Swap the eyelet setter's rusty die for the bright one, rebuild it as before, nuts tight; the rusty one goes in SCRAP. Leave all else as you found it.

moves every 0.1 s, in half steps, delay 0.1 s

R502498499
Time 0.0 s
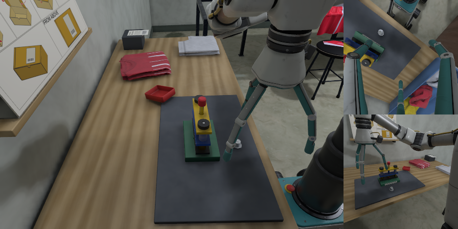C540 R541591340500600500508500400175t500404700i583548700m417548700e537554421

R499486503t500506500i495497500m505497500
R493468512t500512500i490494500m510494500e492472515
R475458536t500511500i490494500m510494500e486446544
R453462564t500511500i491495500m509495500e481422586
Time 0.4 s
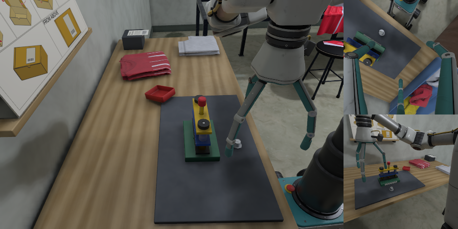C540 R540588341500600500508500400160t500414700i575543700m425543700e536553421

R435474591t500511500i490495500m510495500e485408618
R424486607t500511500i491495500m509495500e493404634
R419492614t500511500i491495500m509495500e504404635
R419496614t500511500i491494500m509494500e514406628
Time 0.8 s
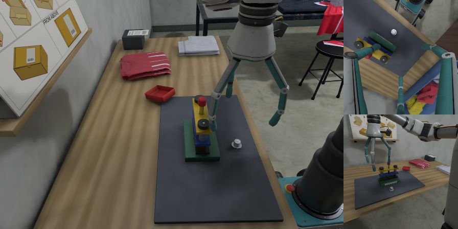C540 R530584355500600500508500400132t500428700i563536700m437536700e534539437

R423496607t500511500i491494500m509494500e521426614
R429496598t500511500i490494500m510494500e522456594
R446500574t500511500i490495500m510495500
R467506547t500511500i490495500m510495500
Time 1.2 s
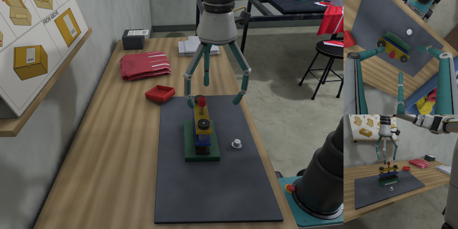C540 R518584372500600500508500400102t500443700i550529700m450529700e536527456

R486510522t500512500i490494500m510494500
Rt500512500i490494500m510494500
Rt500512500i490494500m510494500
Rt500512500i489494500m511494500
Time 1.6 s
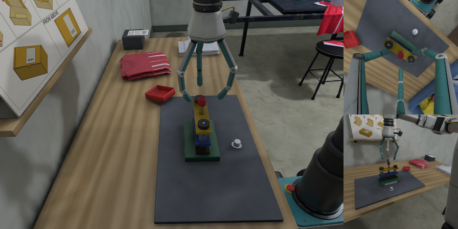C540 R514586376500600500508500400068t500461700i536521700m464521700e538527461

Rt500513500i489494500m511494500
Rt500506500i489494500m511494500
Rt500506500i495497500m505497500
Rt500502499i499499499m501499499
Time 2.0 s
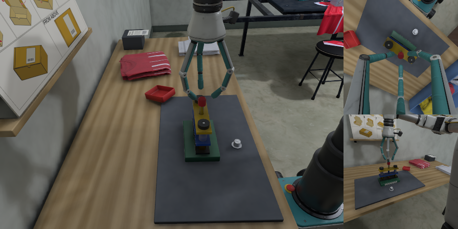C540 R514586376500600500508500400042t500473700i524514700m476514700e538527461

R503496496t500512497i489493496m511493496
R505496496t500501500i499499500m501499500
Rt500507499i491495498m509495498
Rt500495502i504502502m496502502
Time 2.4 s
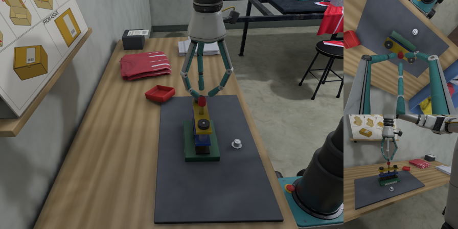C540 R514585376500600500508500400029t500479699i519510698m481510698e538527461

Rt500496501i503502501m497502501
hold
hold
R501512497
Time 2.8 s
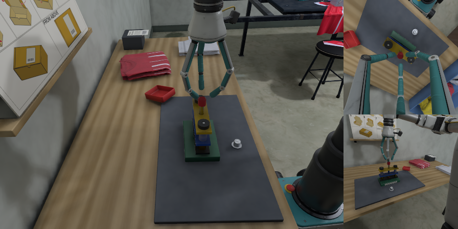C540 R515585376500600500508500400035t500476700i521512699m479512699e537527461

R501528497
R501538497
R501536497t500503500i498499500m502499500
R501524497t500509500i493496500m507496500
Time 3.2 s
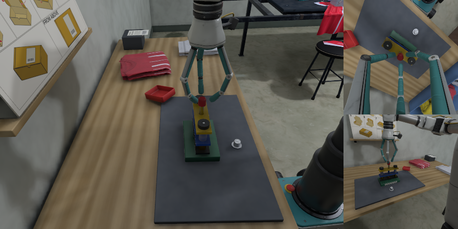C540 R514590376500600500508500400035t500476700i521512699m479512699e537528461

R502514499t500502500i499499500m501499500
R502506499t500506498i493496498m507496498
Rt500503500i499499500m501499500
Rt500504501i497499501m503499501
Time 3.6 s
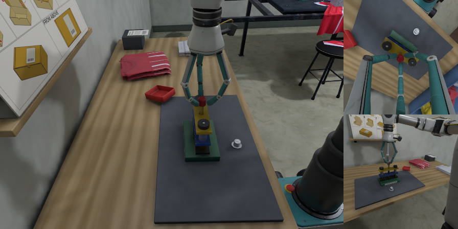C540 R514592376500600500508500400021t500483699i515508698m485508698e538530461

R503500496t500499500i500500501m500500501
Rt500503498i495497498m506497498
Rt500508497i490494496m510494496
Rt500509497i488493495m512493495
Ri489494496m511494496
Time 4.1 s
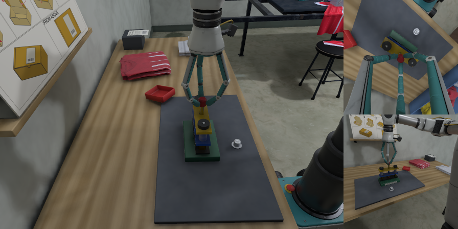C540 R514593376500600500508500400017t500485699i513507699m487507699e537530461

R504484498
R504462498
R502428499
R502396499
R503372496e506408495
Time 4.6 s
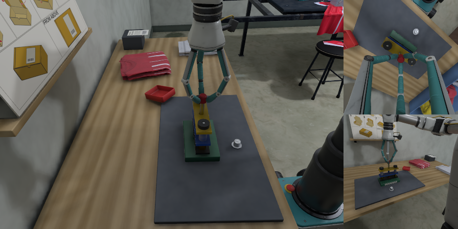C540 R514589376500600500508500400017t500485698i513508699m487507699e537528461

R503360496e513382494
R521374479
R550410452e511402468
R579456423e504428447
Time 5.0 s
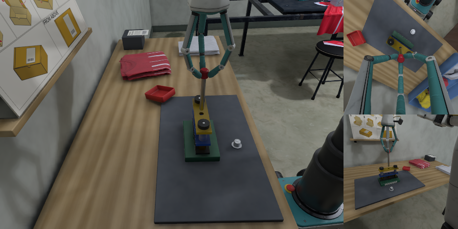C540 R515568375500600500508500400017t500485698i513508699m487508699e539513459

R594490405
R595526406
R583564419500500500500
R564598439
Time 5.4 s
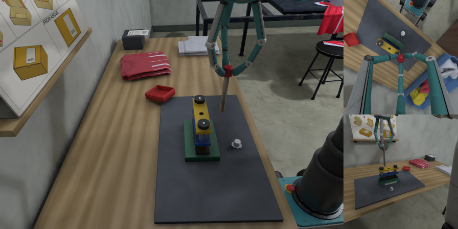C540 R528564363500600500508500400017t500485698i513508699m487508699e539503449

R544620457
R527632474
R516638486
R510626493
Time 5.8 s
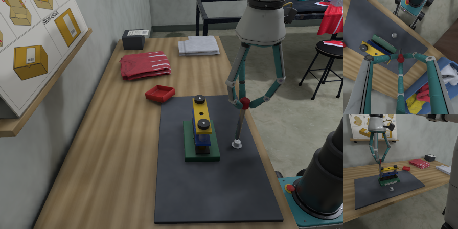C540 R536582354500600500508500400017t500485698i513508699m487508699e536511443

R507604497
R505574497
R504546498
R502524499
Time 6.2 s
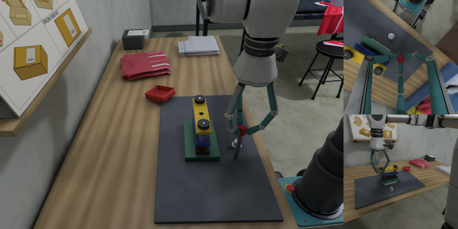C540 R537601354500600500508500400017t500485698i513508699m487508699e534521442

R502510499
hold
hold
hold
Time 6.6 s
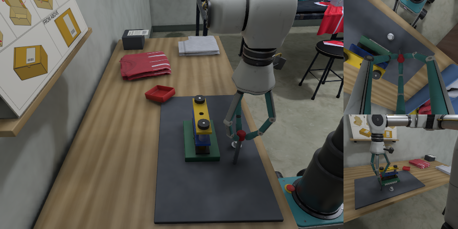C540 R537603354500600500508500400017t500485698i513508699m487508699e534522442

Rt500506498i492495497m508495497
Rt500502499i497498499m503498499
Rt500499500i501500500m499500500
Rt500499500i501501500m499501500
Rt500498500i501501500m498501500
Rt500498500i502501500m498501500
Rt500494500i505503500m495503500
Rt500492500i507504500m493504500
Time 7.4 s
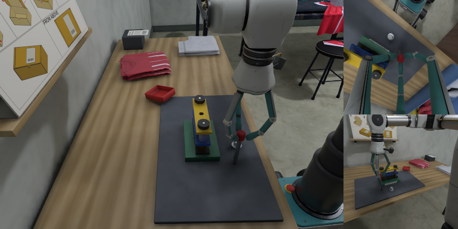C540 R537603354500600500508500400023t500482699i515509699m484509699e534522442

Rt500494501
Rt500497501i503502501m497502501
R501496497
R501478497t500499500
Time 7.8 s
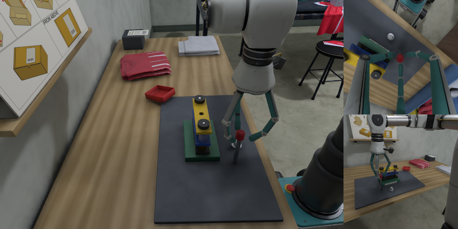C540 R537603354500600500508500400039t500474699i523513699m477513699e534522442

R499456498
R481438507
R455432517
R423446530
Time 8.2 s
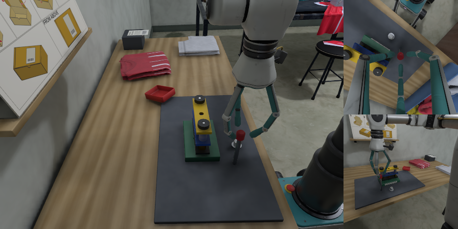C540 R536598354500600500508500400040t500473699i523513700m477513700e534520442

R403468537
R401492538500502500500
R412506535
R440516524
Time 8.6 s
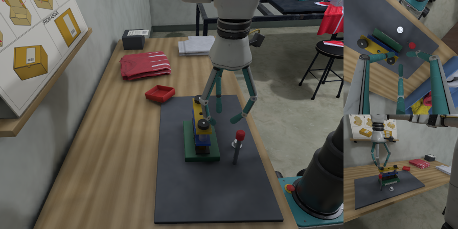C540 R522592359500600500508500400040t500473699i523513700m477513700e535518447

R468520513
hold
R499508498
hold
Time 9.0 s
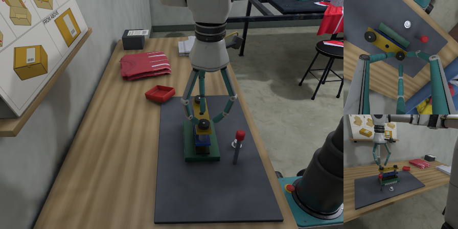C540 R515595362500600500507500400040t500473699i523513700m477513700e535520449

hold
hold
R504510498500516500500
R504520498500530500500
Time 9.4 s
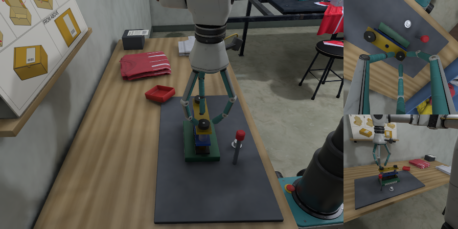C540 R514595362500600500507500400040t500473699i523513700m477513700e535520449

R504528498500530500500
R501528497501520502500t500503500i497498500m503498500
R503520496t500508500i492495500m508495500
R504512498t500502500i496498499m504498499
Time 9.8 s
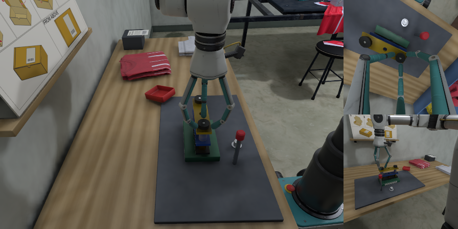C540 R514600362500600500493500400036t500475699i521512700m479512700e535521449

R504506498t500511497i486492495m514492495
Rt500521492i475486489m525486489
Rt500523492i473484488m529483487
Rt500517495i479488492m524486491
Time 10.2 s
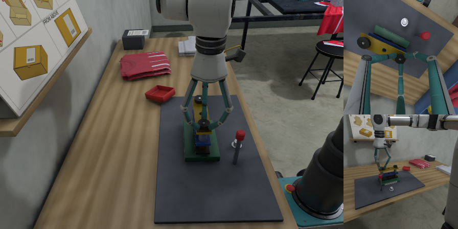C540 R515601362499600500492500400024t500481698i515508698m483510699e535522449

Rt500519494i476486490m527484489
Rt500522493i473485488m531483487
Rt500525491i470483486m534481484
hold
R502500499500496500500t500524491
R502500499500488500500i469484486
R502500499500472500500
R502500499500454500500
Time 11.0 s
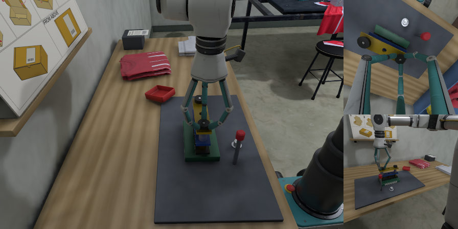C540 R515601362500600500496500400024t500481698i514509698m483510698e535522449

R501500497502438499500
R502500499502428499500
R501500497502424499500
R502500499500422500500
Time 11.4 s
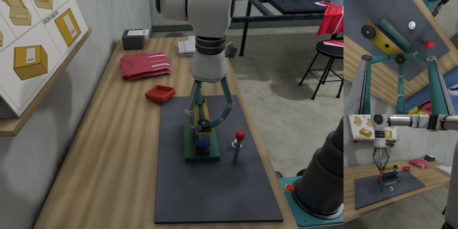C540 R515601363500600500533500405024t500481698i514509698m483510698e535523449

R502500499500436500500e500496500
R503500496500458500500
R503500496
hold
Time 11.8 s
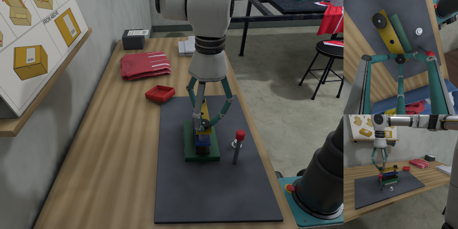C540 R515601363500600500557500418024t500481698i514508698m483510698e535523449

hold
hold
R503500496500452500500t500521493i471486487m531483486
R502500499500404500500t500518495i475489490m527485489
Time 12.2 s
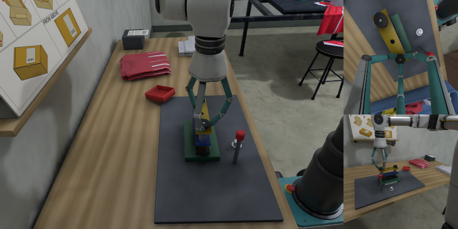C540 R515601363500600500561500421024t500481698i514508698m483510698e535522449

R502500499500366500500t500515496i478491492m524487491
R502500499500350500500t500513496i481492493m521488492
R502500499501346502500t500512497i483492494m520490493
R501500497501344502500t500511497i484493494m519491493
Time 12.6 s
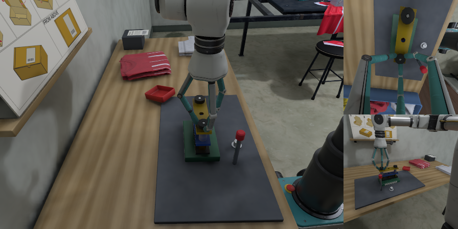C540 R514601363500600500597500474025t500481698i514509698m483509699e535523449

R501500497500344500500i485494495m519491494
R501500497500344500500t500511497m518492494
R501500497500342500500t500510497i485494495
R503500496500342500500i486494495m517492494
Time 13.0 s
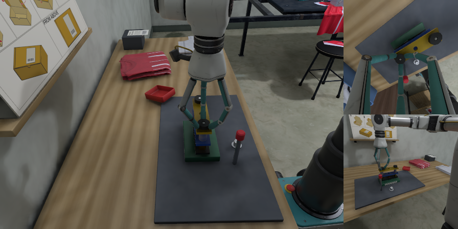C540 R514601363500600500584500555025t500480698i515509698m483510699e535525449

R503500496500342500500
R503500496500344500500
R503500496500344500500t500509498e500500500
R503500496500344500500
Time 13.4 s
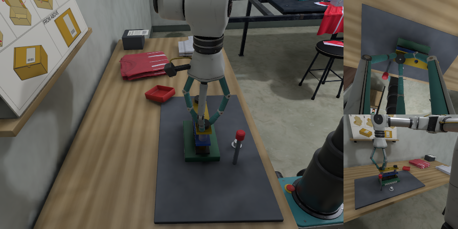C540 R514601363500600500514500599025t500480698i515509698m483510699e535526449

R503500496500342500500
R503500496500342500500
R504500498500342500500
R504500498500344500500
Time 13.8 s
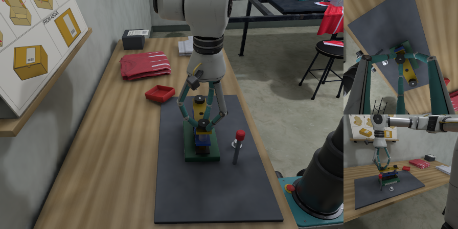C540 R514601362500600500434500575025t500480699i515509698m483510699e535526449

R505500497500344500500
R505500497500344500500
R504500498500342500500
R504500498500342500500
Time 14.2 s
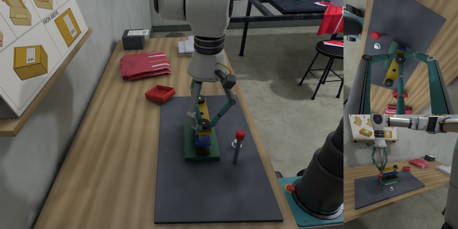C540 R514601362500600500400500501025t500480699i515509698m483510699e535527448

R504500498500342500500
R504500500500360500500t500507498i490496497m512494496
R503500501500440500500t500502499i497499499m504498499
R503502501500534500500t500499500i501500500m499500500e501496506
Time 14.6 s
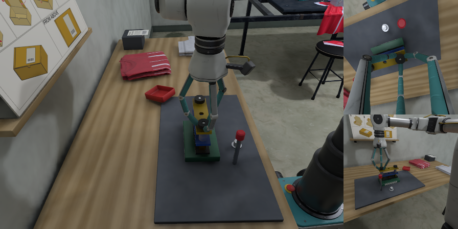C540 R514601362500600500430500428026t500480699i515509698m483510699e535528449

R501502502500608500500t500499500i501500500m499501500
R503500501500646500500t500498500i501501500m498500500
R502498499500658500500t500497500i500502500m498501500
R502498499500662500500i500502500m498501500
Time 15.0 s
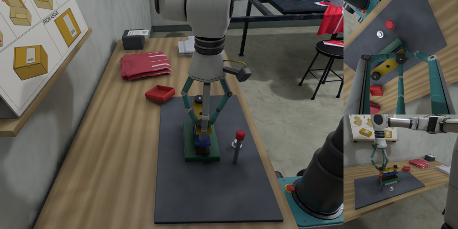C540 R514601363500600500404500472031t500478698i518510699m481511699e535527449

R501498497500662500500
R501498497500662500500i500501499
R504498498500662500500
R504498498500664500500t500499500i503501500m499500500e501494502
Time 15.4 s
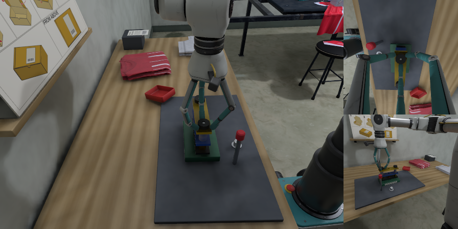C540 R514601363500600500417500556034t500476698i519512698m479512699e535527449

R504498498500664500500t500498501i503501501
R502498499500664500500
R502498499500662500500i502501501
R502498499500662500500m499501500
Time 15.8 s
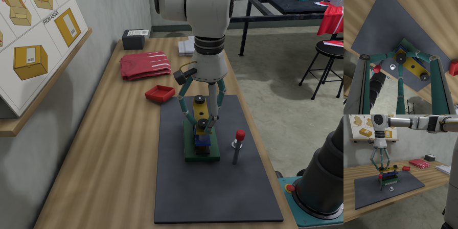C540 R514601363500600500492500600038t500474699i521513699m478512699e535526449

R501498497500662500500
R503498496500664500500
R503498496502664499500e501494502
R504498498502664499500
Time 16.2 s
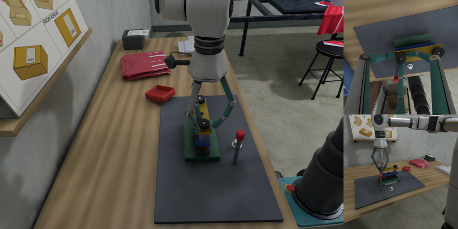C540 R514601362500600499573501569039t500474699i522513699m477513699e535526449

R502498499502662499500
R502498499500662500500
R502498499500662500500
R504498498500664500500e501492502
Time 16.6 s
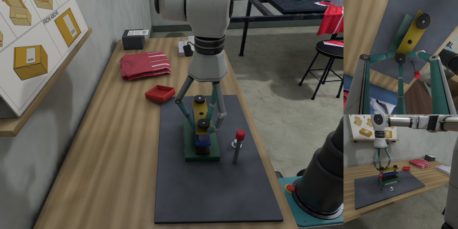C540 R514601363500600500599500487039t500474699i522513699m477513699e535525449

R503498496500664500500
R503498496500664500500t500503500i498498500m502499500
R501498497500662500500t500508500i493496500m506496500
R502498499502654499500t500501500i499499500m501499500
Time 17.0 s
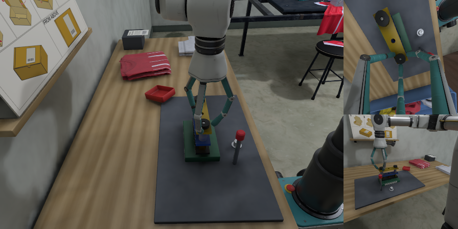C540 R514601362500600500542500409033t500478699i520511699m480512699e535523449

R502498499502614499500t500505498i493496498m507496498
R504498498500566500500t500509497i489494496m511494496
Rt500513496i484491495m515491495
Ri485493495
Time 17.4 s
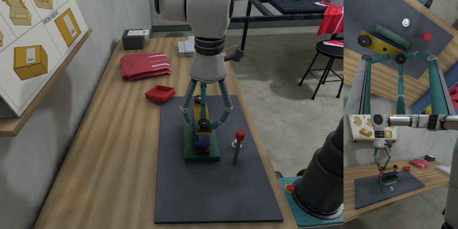C540 R514601363500600500495500400026t500480698i517509699m483510698e535522449

Rt500511497
hold
R501496497500474500500
R501496497500426500500i485494495
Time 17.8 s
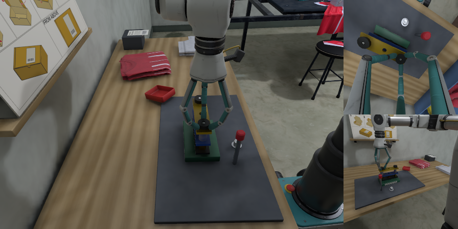C540 R514601363500600500493500400025t500481698i517509698m483510698e535523449

R501496497500382500500
R501496497501354502500e500502500
R501496497501342502500
R501496497501338502500
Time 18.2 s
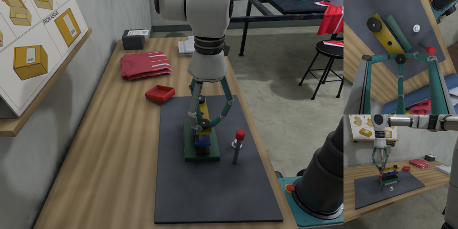C540 R514601363500600500551500414025t500481698i516510698m483509698e535523449

R501498497500336500500
R501496497500336500500
R503496496500336500500
R503496496500336500500
